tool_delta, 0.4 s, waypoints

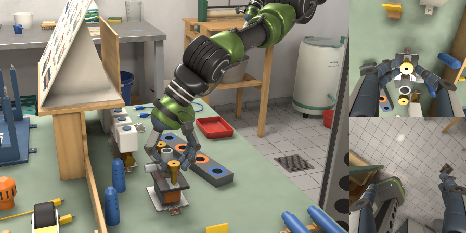R 332 377 1801, -13 99 11, 51 -2 86, 126, tips 0 -75 146, 12 74 147, -12 74 147. L -2 425 739, 0 100 0, -95 0 -30, 29, tips 0 23 145, 12 -23 147, -12 -22 147. Base. Camera 548, 0 39 92, 100 -1 0

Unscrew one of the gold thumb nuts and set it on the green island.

R499499499500500500500 L500498490498499542501t500500500i500500500m500500500 B500500500
